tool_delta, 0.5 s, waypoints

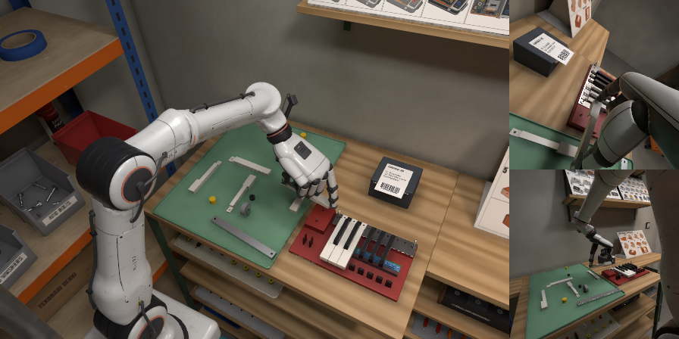R 82 813 698, -2 100 3, 78 3 -62, 94, tips 21 -11 176, 21 143 177, 9 64 88, -15 61 79, -31 59 72. Base. Camera 1801, -6 71 70, 100 9 0

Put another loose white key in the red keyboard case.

R484563499498500572485t500511502i500489502m500499501r500501500l501500500 B500500500
